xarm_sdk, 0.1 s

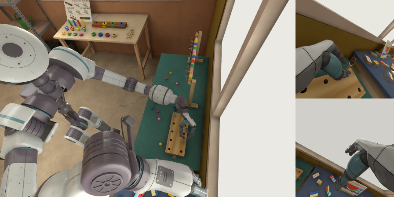R 710 -264 745, 0 0 -100, 100 0 0, 119, tips 21 -14 152, 30 130 154, 6 130 155. L 737 93 125, -22 -84 -50, -97 25 0, 13, tips 22 -34 153, 23 -82 155, 8 -54 92. Base. Camera 717 -313 1253, -24 50 -83, 96 26 -13
right.set_servo_cartesian([710.3, -264.0, 744.7, 179.8, 0.0, 90.1])
right.set_gripper_position(850)
right.move_thumb(21.3, -13.6, 151.9)
right.move_index(30.0, 129.6, 153.6)
right.move_middle(5.7, 130.3, 154.5)
left.set_servo_cartesian([736.7, 93.2, 124.6, -179.9, -60.0, -104.8])
left.set_gripper_position(95)
left.move_thumb(21.8, -34.3, 153.1)
left.move_index(23.0, -82.3, 154.8)
left.move_middle(8.1, -53.9, 92.5)
base.move(0.0, 0.0, 0.0)

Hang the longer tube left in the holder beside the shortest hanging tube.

right.set_servo_cartesian([710.0, -264.0, 744.8, 179.8, 0.0, 90.1])
right.move_thumb(21.2, -13.5, 151.9)
left.set_servo_cartesian([734.3, 82.4, 117.5, -179.9, -60.1, -104.7])
left.set_gripper_position(60)
left.move_thumb(20.7, -38.2, 153.1)
left.move_index(23.0, -77.9, 154.7)
left.move_middle(8.0, -54.1, 92.6)
base.move(-0.1, 0.1, 0.0)
